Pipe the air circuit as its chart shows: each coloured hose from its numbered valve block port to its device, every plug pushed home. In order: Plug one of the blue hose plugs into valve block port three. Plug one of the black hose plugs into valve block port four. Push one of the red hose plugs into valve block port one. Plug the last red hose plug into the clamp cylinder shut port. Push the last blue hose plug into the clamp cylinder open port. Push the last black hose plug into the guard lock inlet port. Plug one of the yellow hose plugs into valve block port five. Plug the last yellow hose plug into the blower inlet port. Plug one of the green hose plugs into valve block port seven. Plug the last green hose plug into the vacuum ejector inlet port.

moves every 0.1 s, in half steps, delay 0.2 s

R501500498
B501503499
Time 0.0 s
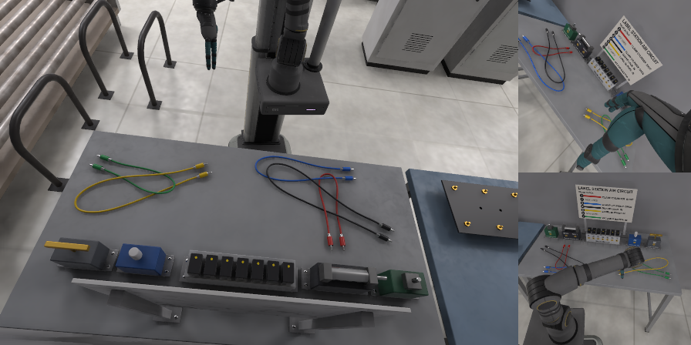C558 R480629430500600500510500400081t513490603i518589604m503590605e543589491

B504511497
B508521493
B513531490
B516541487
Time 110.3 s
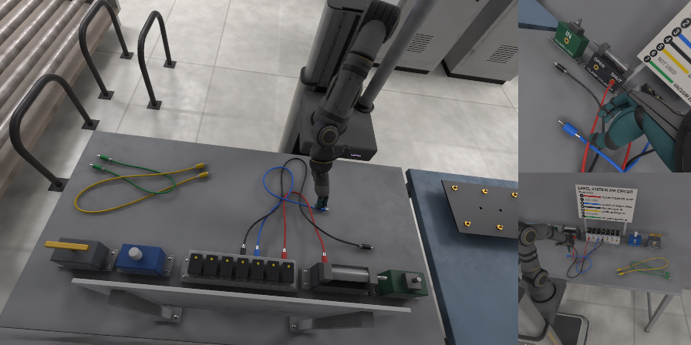C558 R568687343513599498490500401029t513518605i520560605m505560605e588589422

R497514501
hold
hold
hold
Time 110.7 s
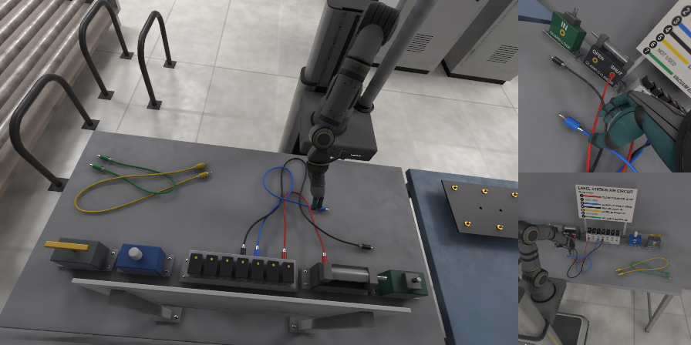C558 R568690343513599498487500401029t513518605i520560605m505560605e587589420

hold
R505506498500498500500t500504500i500497500m500497500
R512512497500496500500t500505499m500498499
R527526494500490500500t501513497i499494499m500495498
R536536492500488500500t500502500i500499500m500499500
R538544492502486501500t501506499i500497499m500497500
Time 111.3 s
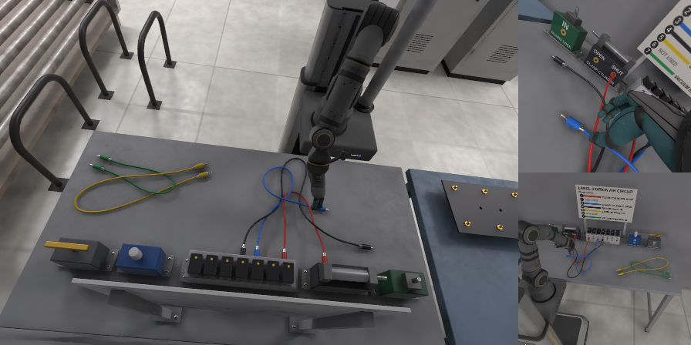C558 R569691343513599498489500401023t513522604i520558605m505558605e586590419

R531546494t500495501i501501500m500500501
R521544496500492500500
R512540498
R504530500
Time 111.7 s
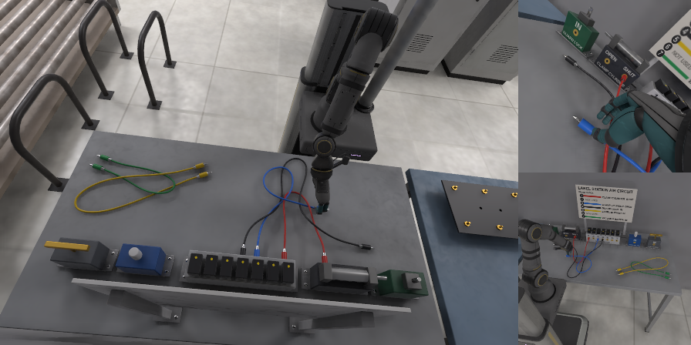C558 R574698342513599500495500400018t513526604i520555605m505556605e585591413

R500522500
hold
hold
hold
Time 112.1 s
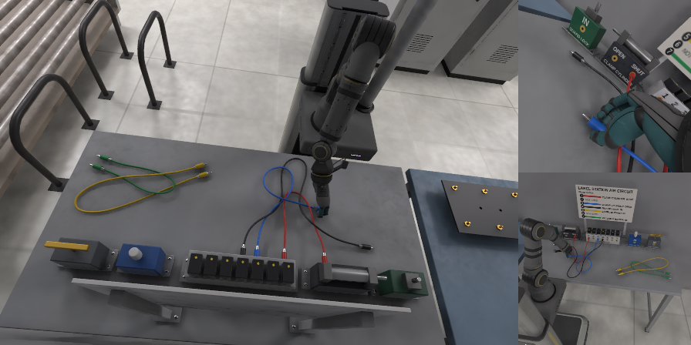C558 R575703342513599499496500400021t513522604i520556605m505556605e583592410

hold
Rm501501500
hold
Rt500503500i500498500m500498500
Rt500505500i500496500m500496500
hold
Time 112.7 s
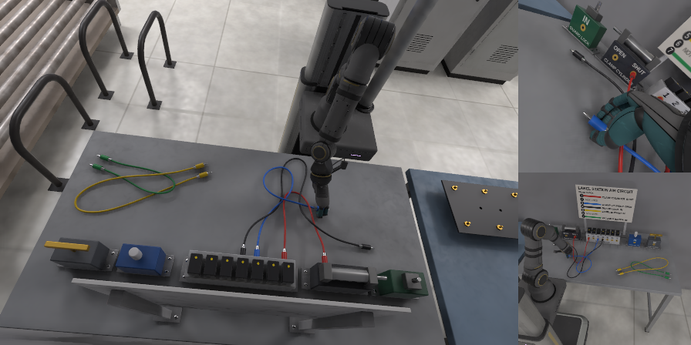C558 R575703342513599499496500400021t513522604i520556605m506556605e583592410

Rt500504500i500496500m500496500
Rt500504500i500496500m500496501
Rt500499500i500501500
R500502500t500504499i499498500m500500499
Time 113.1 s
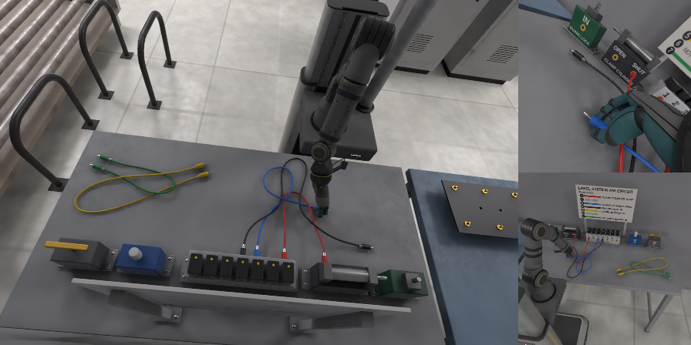C558 R575703342513599499496500400014t513526605i521553605m506552605e583592410

Rt501513496i499495498m499497498
Rt502520493i498491497m499494497
Rt502519493i498491497m499492497
Rt502518493i498490497m500491497
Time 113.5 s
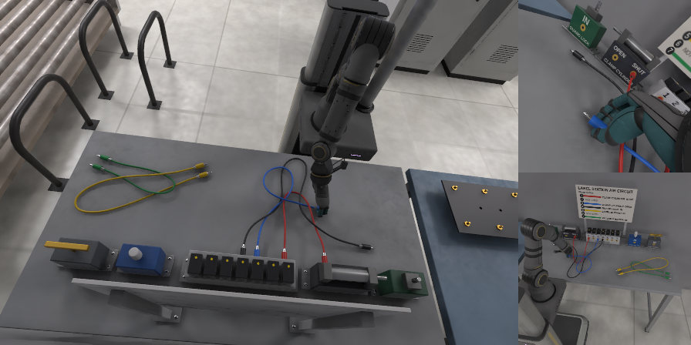C558 R575703342513599499496500400011t513528604i520552605m505551604e583593410

hold
hold
hold
hold
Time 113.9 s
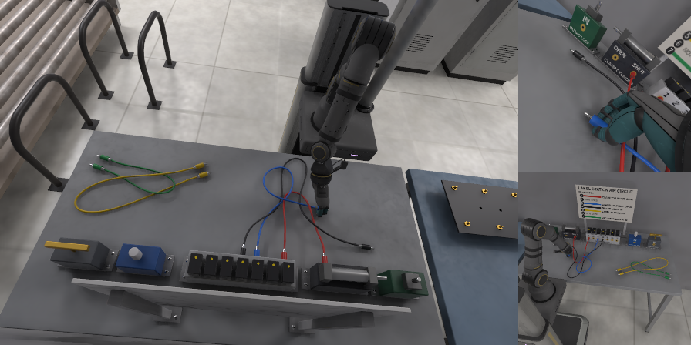C558 R575703342513599499496500400010t513529604i519552605m506551604e583593410

Re514500493
Re524502489
Re532502486
Re535504485
Re538504483
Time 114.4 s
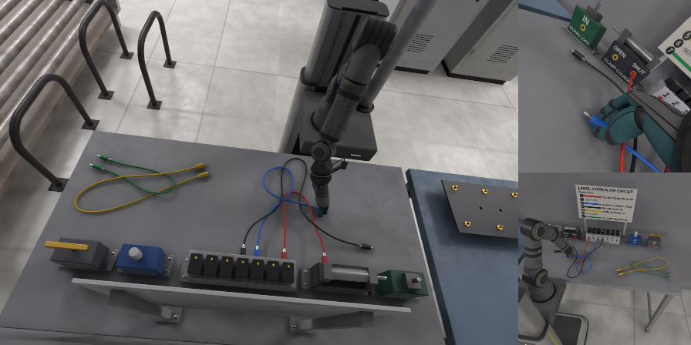C558 R575703342513599499496500400010t513529604i519552605m506551604e586593408

Re540506482
Re545508482
Re548510479
Re555512478
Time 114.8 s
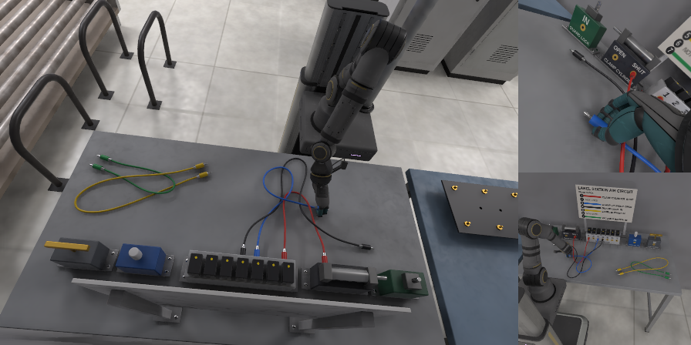C558 R575703342513599499496500400010t513529604i519552605m506551604e592593406

Re561516474
Re571524472
Re581532467
Re591542465
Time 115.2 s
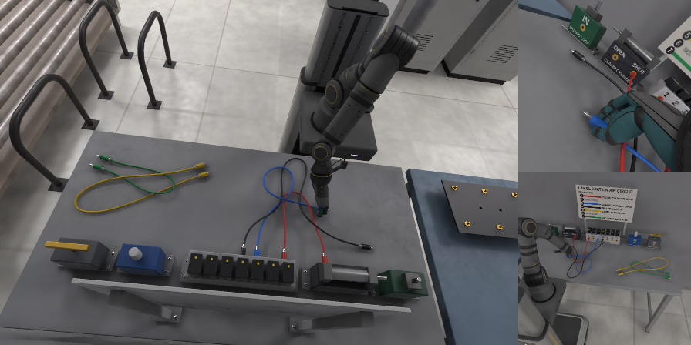C558 R575703342513599499496500400010t513529604i519552605m506551604e600595403

Rt501518493e599554462
R499498497e584548473
R499492497e555530489
R501480498500502500500e528506510
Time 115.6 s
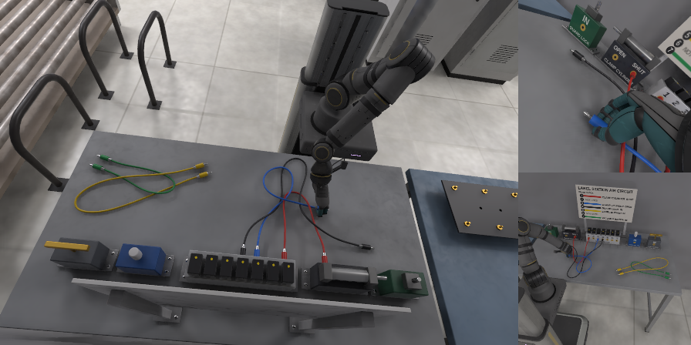C558 R575703342513599499496500400010t513529604i519552605m506551604e614602398

R505466498500504500500
R514462497500512500500
R526466496500522500500
R537472494500532500500
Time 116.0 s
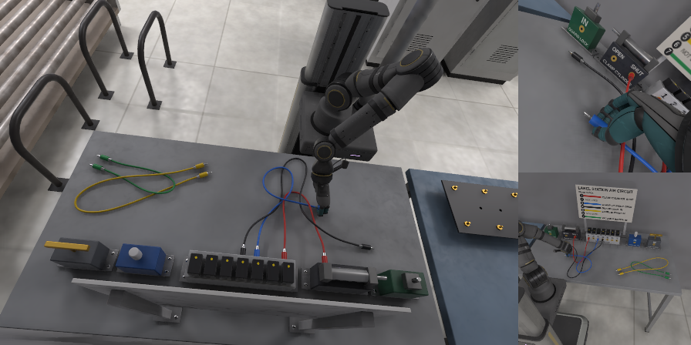C558 R576700342513599499495500400010t513529604i519552605m506551605e618602401

R544478493500538500500
R551484492500542500500
R553486492500544500500
R553488492500546500500
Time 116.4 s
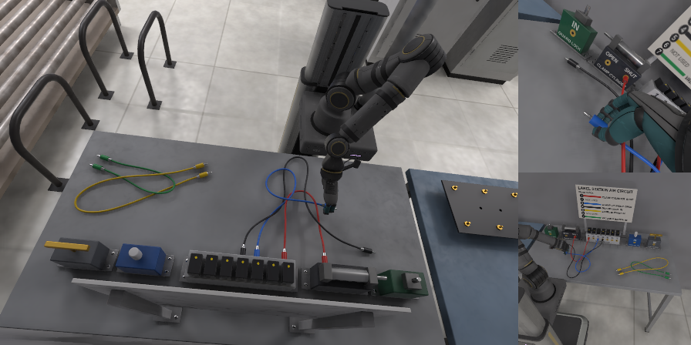C558 R581696341512599497479500402010t512529604i519552605m506551605e621599411

R553486492500546500500t502517493m499491495
R552486490498544499500
R551484487496542500500
R544488488497538501500
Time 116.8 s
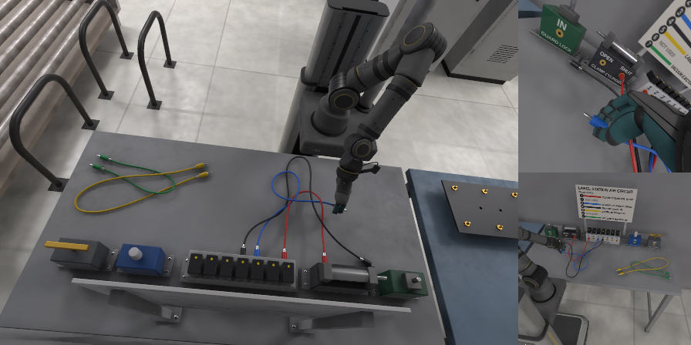C558 R590694340512599496455501410010t511529604i519551605m505552605e624598420

R533490495497530501500
R519494497500520500500
R507496499500512500500
hold
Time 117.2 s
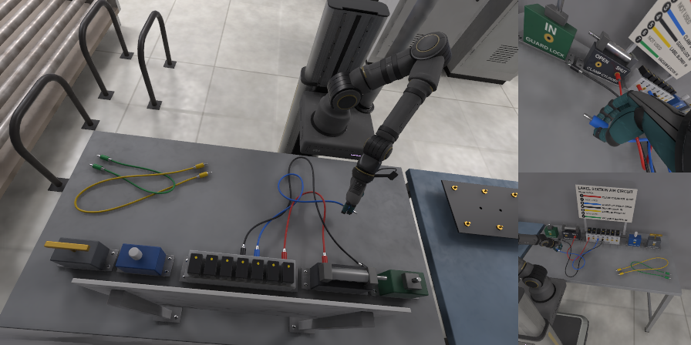C558 R597692339510599492440499420010t511529604i519551605m505552605e641610425

R501500498
Rt505517494i499491497m499490495
hold
hold
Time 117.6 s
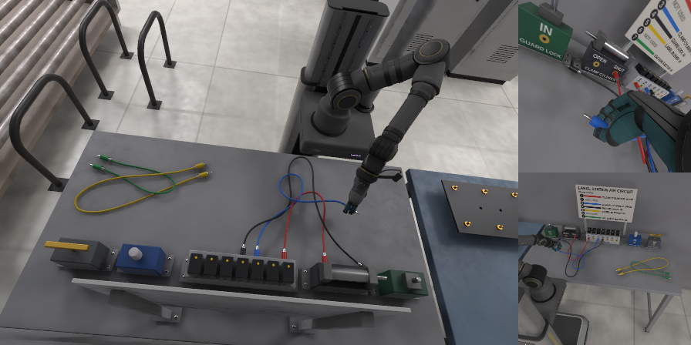C558 R597692339509599492437499422010t511529604i519551605m505552605e643612426

hold
hold
R499500497
hold
hold
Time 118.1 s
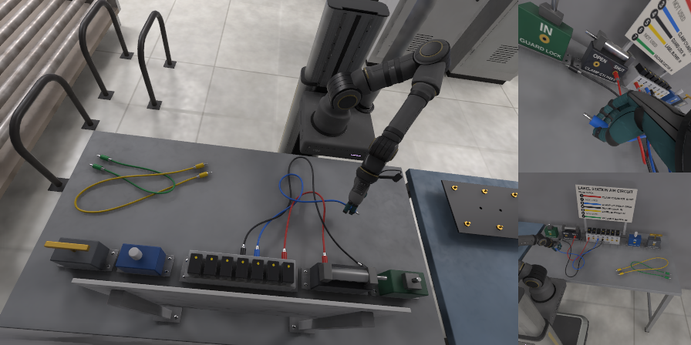C558 R597692338510599492437499422010t512529604i520551605m505551605e643612425

hold
R496490494501504498500
R496480489501512498500
R494460478500524500500
R491444470500534500500
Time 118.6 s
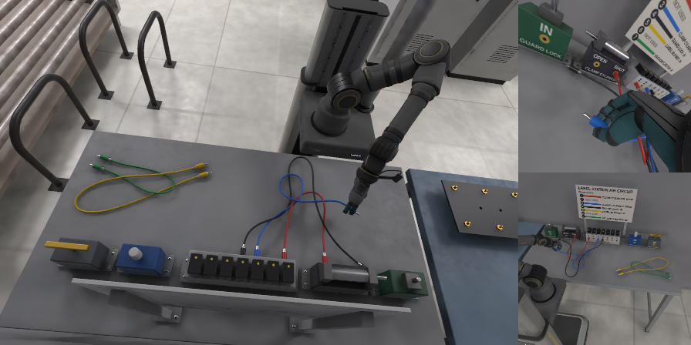C558 R597692338510599492436500423010t512529604i520551605m505551605e644613425

R491436461500544500500
R488438458500550500500
R487452455500552500500
R487470453499554502500
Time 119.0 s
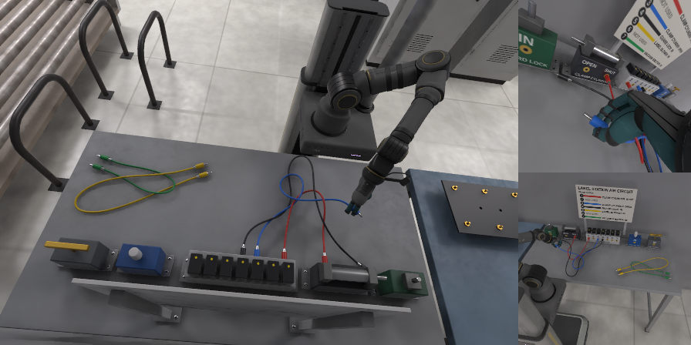C558 R596683333509599490423500436010t512529604i520551605m505551605e650624422

R487484453499554502500
R487494453500554500500
R487504453500552500500
R487514453500552500500
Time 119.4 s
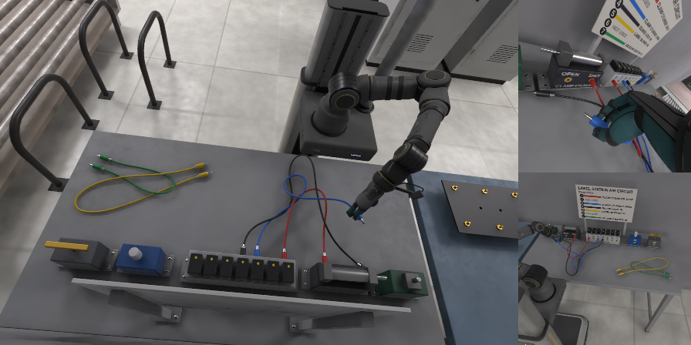C558 R595678326505599488408500460010t512529604i520551605m505551605e652633413

R488530451500552500500
R488544451500550500500e474556424
R489556450500544500500
R490560452500534500500
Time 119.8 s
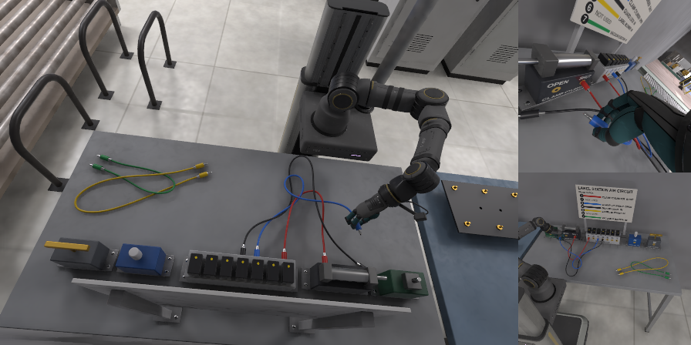C558 R593681318501599487401500488010t512529604i520551605m505551604e649641401

R491550459500522500500
R493536471
R495520481
R498512490
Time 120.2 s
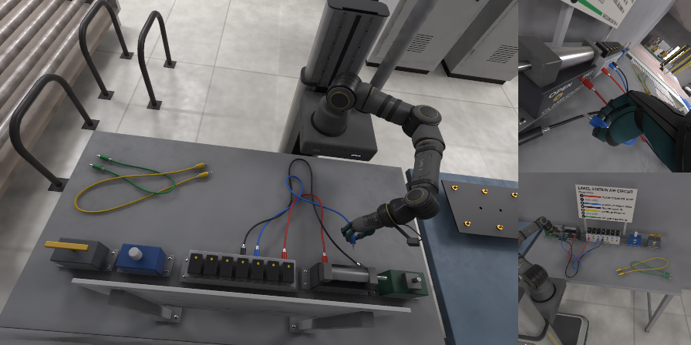C558 R592690311499599487400499506010t512529604i520551605m505551604e644647392

R498506495
hold
R497500497
hold
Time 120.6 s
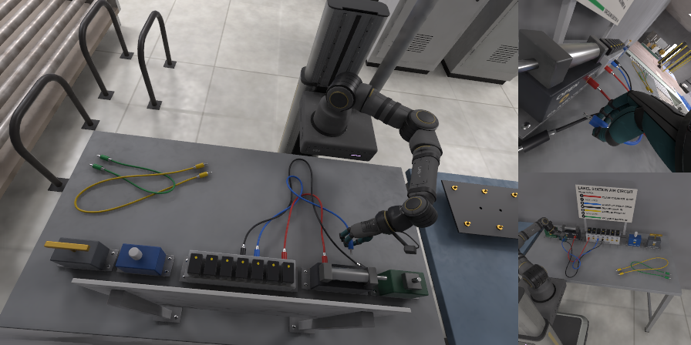C558 R592692309499599487400499507010t512528604i520551605m505551604e644648391

hold
hold
hold
hold
hold
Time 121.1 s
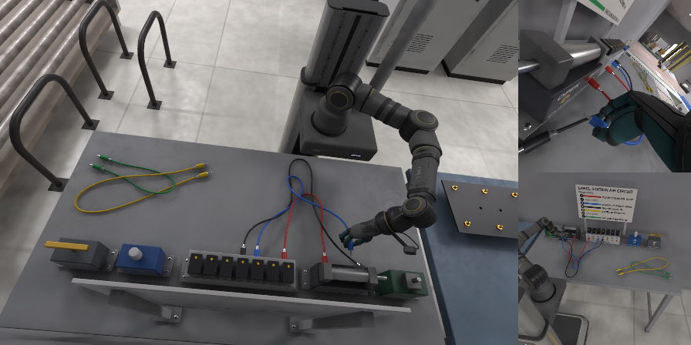C558 R591692309499599487400500507010t512528604i520551605m505551604e643648391

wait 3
R498502495498502499500
R498502488498506499500
R497506477496508498500
R496508468496512500500
R495508465496510500500
R497506466496508500500
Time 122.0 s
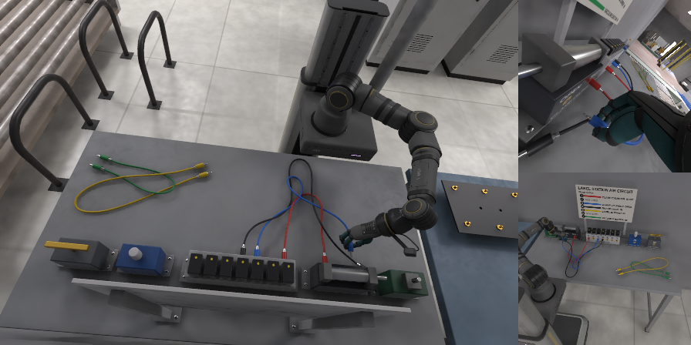C558 R591692307499599486400500509010t512528604i520551605m505551604e641649388

R497504471496506498500
R498502475
R496500479
R497498481
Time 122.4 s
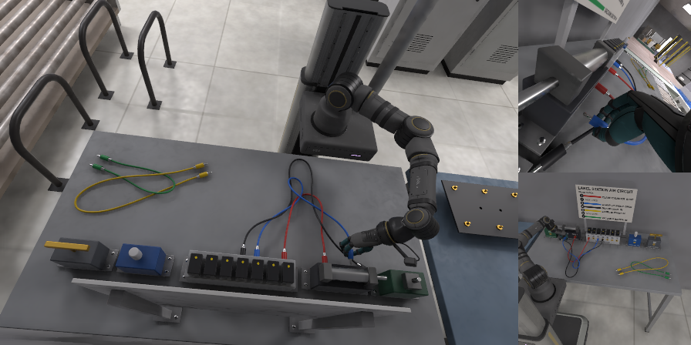C558 R591694302498599484401500514010t512528604i520551605m505551604e638650384

R496498485
hold
R498500490
R499500493
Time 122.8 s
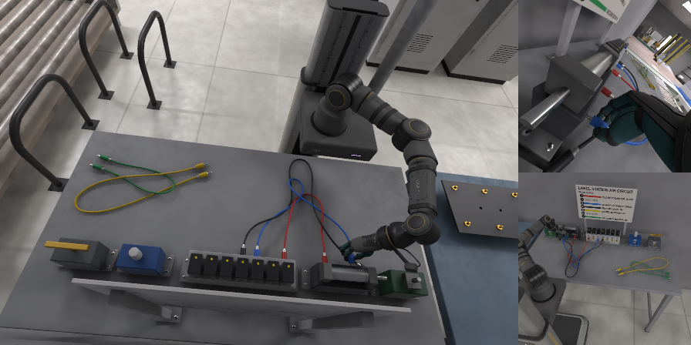C558 R591693299498599484401500515010t511529604i520551605m504551604e636650382

hold
hold
hold
R497500497
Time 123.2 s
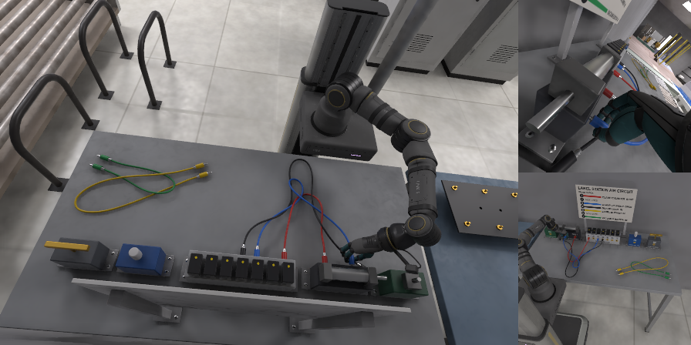C558 R591693298498599483401501515010t511528604i520551605m504551604e635650382

R498500495t506518494
R498500490
R498500488
R497500488
R498500490
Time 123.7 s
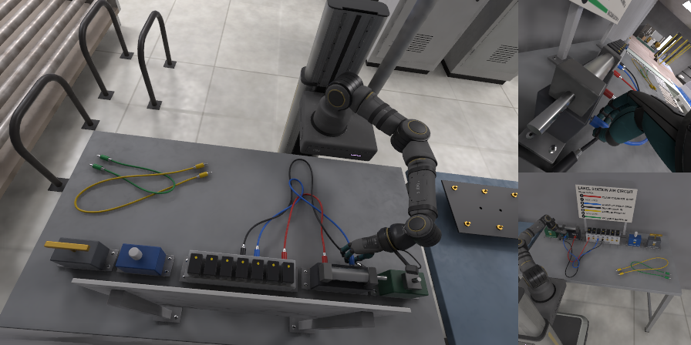C558 R591693298498599483401501515010t512528604i520550605m504551604e634650381

R497500492
hold
hold
hold
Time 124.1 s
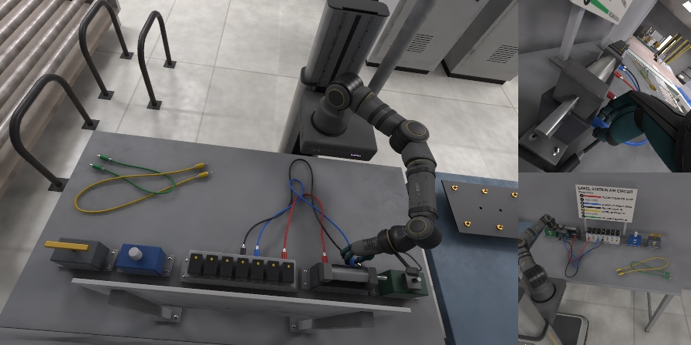C558 R591693297498599483401500515010t511528604i520550605m504551604e633650380

Rt505514496i499493498m500493497
Rt502505499i500498499m500497499
R499500497t500499500i500501500m500501500
Rt500499500i500502500m500501500
R499498502t500498500i500502500m500502500
R499498506t501498500i500502500m500502500
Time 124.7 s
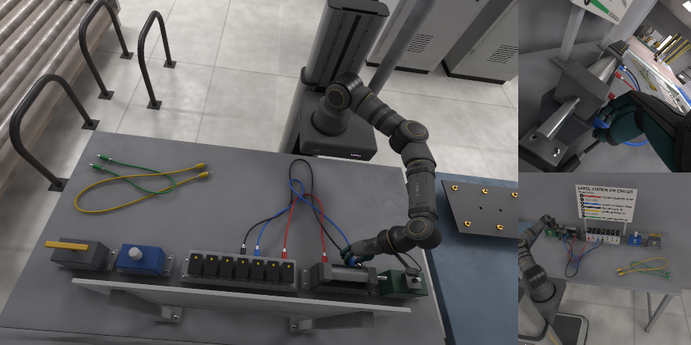C558 R591693296498599483401501515013t511527605i520552605m504552605e633650380

R501494513t501494500i500505500m500506500
R501488522t501493500i500507500m500507500
R501484533m501506500e528496525
R501482538t501497500m501502500e531498529
